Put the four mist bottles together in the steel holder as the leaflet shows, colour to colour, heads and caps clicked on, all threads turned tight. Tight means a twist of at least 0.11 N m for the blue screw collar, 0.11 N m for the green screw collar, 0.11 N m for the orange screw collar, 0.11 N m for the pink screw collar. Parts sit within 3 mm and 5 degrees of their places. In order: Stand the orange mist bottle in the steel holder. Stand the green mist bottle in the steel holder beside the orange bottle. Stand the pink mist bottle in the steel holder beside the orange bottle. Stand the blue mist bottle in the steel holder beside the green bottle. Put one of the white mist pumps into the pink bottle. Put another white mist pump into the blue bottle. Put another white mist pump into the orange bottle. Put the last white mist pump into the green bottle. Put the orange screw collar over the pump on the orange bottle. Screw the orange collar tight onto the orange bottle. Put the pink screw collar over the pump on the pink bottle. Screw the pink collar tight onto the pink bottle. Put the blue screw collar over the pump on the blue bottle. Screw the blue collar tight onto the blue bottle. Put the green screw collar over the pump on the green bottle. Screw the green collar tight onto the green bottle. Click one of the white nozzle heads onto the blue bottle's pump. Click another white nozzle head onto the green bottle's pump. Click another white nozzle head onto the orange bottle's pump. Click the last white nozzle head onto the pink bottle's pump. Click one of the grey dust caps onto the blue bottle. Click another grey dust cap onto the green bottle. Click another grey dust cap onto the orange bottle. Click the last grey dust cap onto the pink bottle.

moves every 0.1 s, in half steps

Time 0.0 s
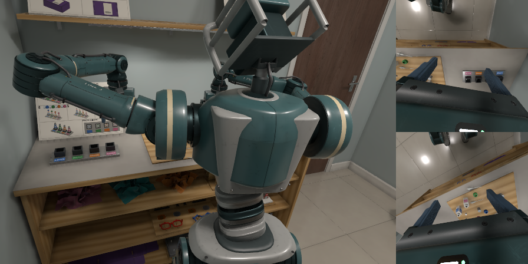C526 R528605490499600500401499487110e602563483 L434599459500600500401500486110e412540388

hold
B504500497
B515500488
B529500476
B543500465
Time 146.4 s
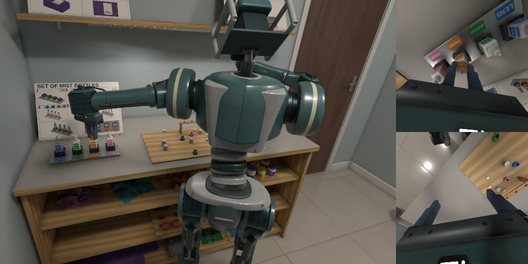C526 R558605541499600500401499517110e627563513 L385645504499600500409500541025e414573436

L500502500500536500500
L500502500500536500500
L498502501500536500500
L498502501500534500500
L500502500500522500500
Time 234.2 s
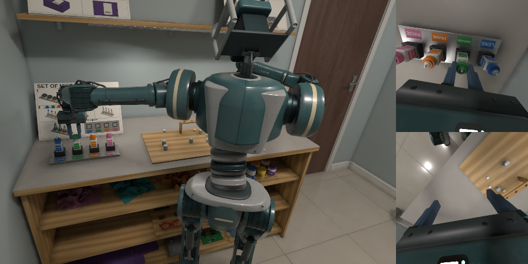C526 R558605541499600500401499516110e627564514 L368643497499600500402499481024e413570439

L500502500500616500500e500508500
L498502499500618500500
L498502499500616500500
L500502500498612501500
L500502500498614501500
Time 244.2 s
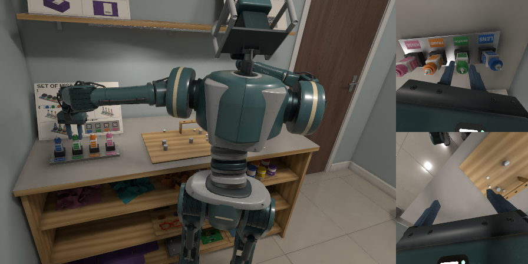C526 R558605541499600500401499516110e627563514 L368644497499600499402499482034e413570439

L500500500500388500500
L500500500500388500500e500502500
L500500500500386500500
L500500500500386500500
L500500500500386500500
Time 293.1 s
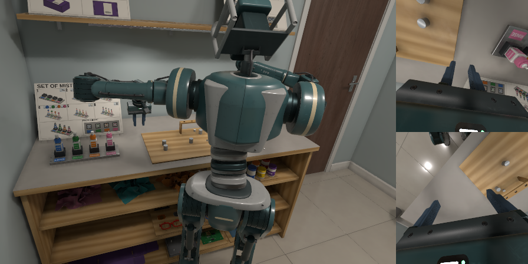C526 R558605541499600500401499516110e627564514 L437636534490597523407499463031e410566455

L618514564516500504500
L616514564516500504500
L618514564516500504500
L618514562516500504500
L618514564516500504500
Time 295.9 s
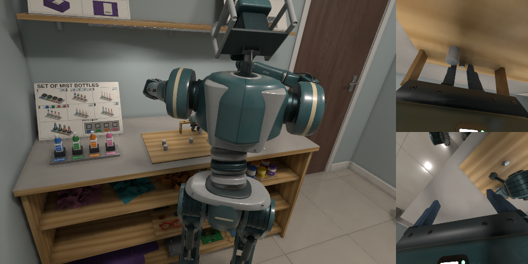C526 R558605541499600500401499517110e627564514 L508661581479582553407500464025e455586527

hold
hold
L498498501500500500475
hold
hold
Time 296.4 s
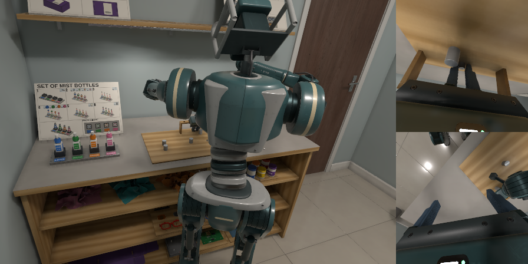C526 R558605541499600500401499516110e627564514 L507662582480582554407500464013e455586527

hold
hold
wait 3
L507482480
L515458461e492478502
L515428457e488464503
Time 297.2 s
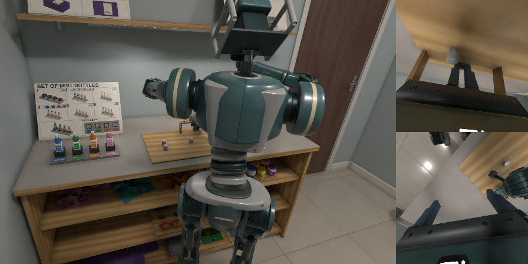C526 R558605541499600500401499516110e627564514 L509658578480582554407500464012e454584527

L504414460e477458498
L458420459498492501500e447462479
L410440456496484499500e418464455
L380464453495478497500e402472435
L371480449496476499500e403478422
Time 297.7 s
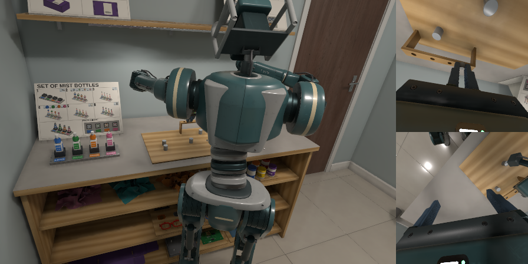C526 R558605541499600500401499516110e627564514 L495640566476583550410501456012e438575518

L368488448496474499500e408484411
L369488450498472499500e419484404
L366488448498472501500e424484394
L369488450498474501500e436480391
L369488450498474501500e447482384
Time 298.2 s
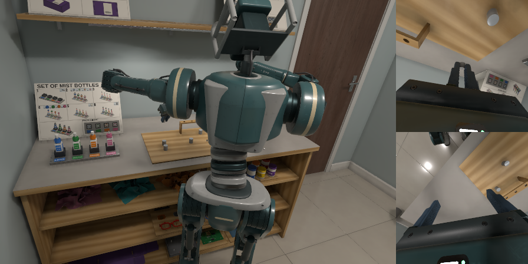C526 R558605541499600500401499516110e627564514 L460637552466584541423501436012e417570492

L368488448499472502500
L370486445499472502500
L371486443501472502500
L379486433501474504500
L388486422501474504500
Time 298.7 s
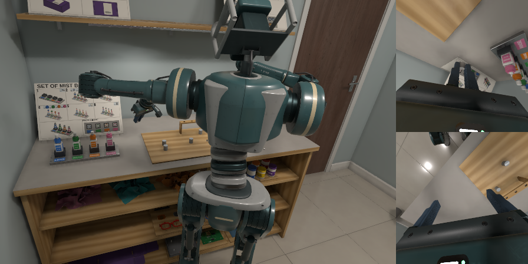C526 R558605541499600500401499516110e627564514 L427633537456584532441500419012e410566460

L403488414503476503500e510490381
L418490416503478503500
L430492423501480504500
L441494435501484504500
L459504453501488504500
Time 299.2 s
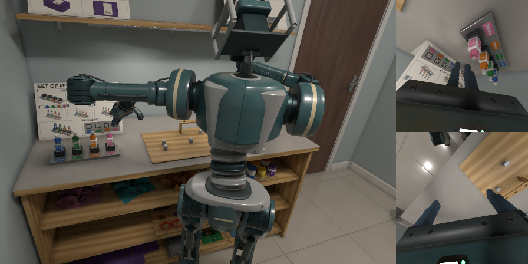C526 R558605541499600500401499516110e627564514 L406631516449582524457500409012e414562434

L475512469
L488512485500496500500
L494508491
hold
L498500501
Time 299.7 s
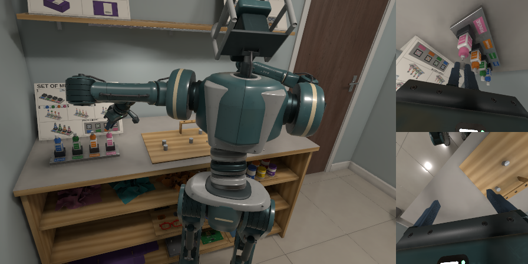C526 R558605541499600500401499516110e627564514 L402633511447582522461500408012e416561430

hold
hold
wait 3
L502502499501500502500
L504506499
L504508499501500502500e499508502
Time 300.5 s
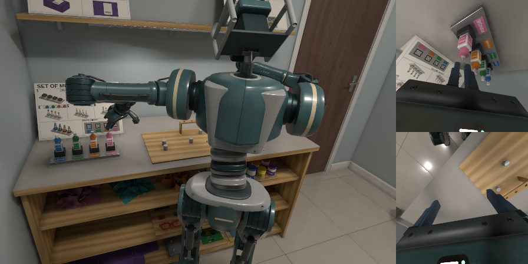C526 R558605541499600500401499516110e627564514 L402634511446581523461500408012e416561430

L502508499
L498506501
L498506501
L497506503
L497506503
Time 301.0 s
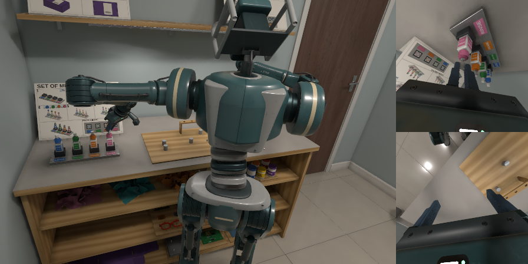C526 R558605541499600500401499516110e627564514 L402635511446581523461500408012e415563431

L499506502
L500506500
L499508498
L501512498
L499516498
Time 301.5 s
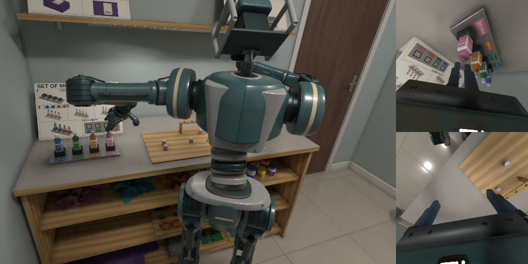C526 R558605541499600500401499516110e627564514 L402636511445580523461500408012e415563431

L500518500
L500518500
hold
hold
hold
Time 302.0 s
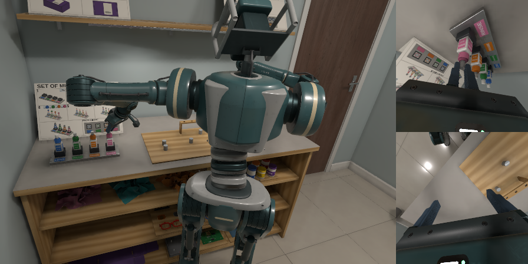C526 R558605541499600500401499516110e627564514 L402637511445580523461500408012e415563432

L500508500
L499506498499500498515
L499504498
hold
hold
L502498501498500499512
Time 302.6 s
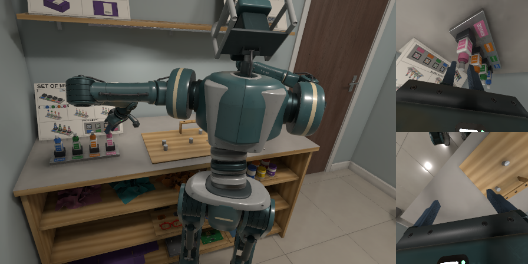C526 R558605541499600500401499517110e627564514 L402638511446581523461500408027e415563432

L513486511498502499500
L529476523493506496500
L558490540485516490500
L583510555475528484500
L604526555470536479500
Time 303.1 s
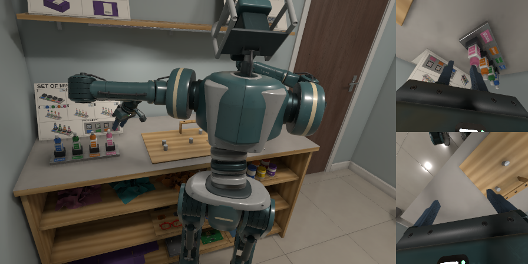C526 R558605541499600500401499516110e627564514 L413636519454587520451493413039e412563443

L621528551469540475500
L631528540470542473500
L635526533472544472500
L626524525476542471500
L617522521480538472500
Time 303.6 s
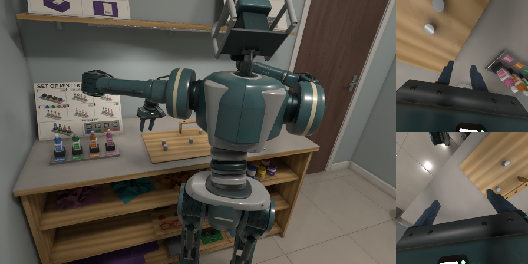C526 R558605541499600500401499516110e627564514 L446643530482598508420490441039e411567470

L602520519485534475500
L585518517489528480500
L561520511492520486500
L539520506497512488500
L519514503498506494500
